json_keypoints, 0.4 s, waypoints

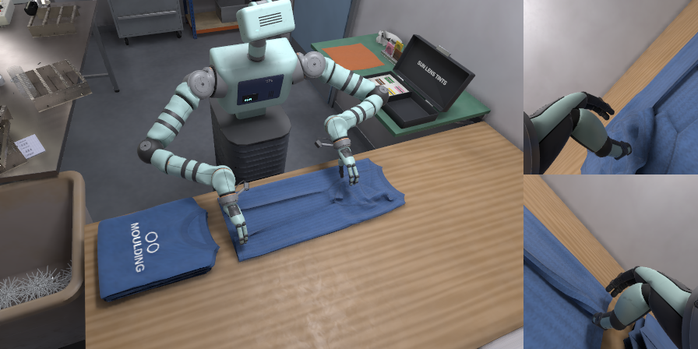R 623 -240 39, 36 0 -93, 93 1 36, 40, tips 13 13 104, 18 65 105, 3 66 105. L 540 201 77, 39 1 -92, -92 -2 -39, 53, tips 13 -7 104, 18 -72 105, 3 -72 106. Base. Camera 1154 -393 985, -61 25 -75, 34 94 3
{"right": {"points": [579.7, -239.6, 151.4, 594.5, -239.7, 28.6, 650.7, -239.4, 50.1], "thumb": [13.1, 12.7, 104.3], "index": [17.9, 65.3, 105.4], "middle": [3.5, 65.6, 105.3]}, "left": {"points": [493.4, 200.3, 187.8, 506.7, 200.6, 63.2, 573.5, 202.1, 91.4], "thumb": [12.8, -6.9, 104.5], "index": [17.9, -71.7, 105.3], "middle": [3.5, -72.2, 105.6]}, "base": [0.0, 0.0, 0.000]}

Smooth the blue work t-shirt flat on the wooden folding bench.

{"right": {"points": [593.5, -232.5, 155.7, 595.3, -232.1, 31.9, 653.7, -231.9, 47.6], "thumb": [13.0, 12.4, 104.6], "index": [17.3, 66.2, 104.9], "middle": [3.3, 65.5, 104.8]}, "left": {"points": [525.7, 205.0, 199.4, 522.2, 205.9, 74.0, 590.7, 189.5, 93.2], "thumb": [13.0, -7.1, 104.5], "index": [17.9, -71.6, 105.3], "middle": [3.5, -72.4, 105.6]}, "base": [-0.2, 0.0, 0.000]}
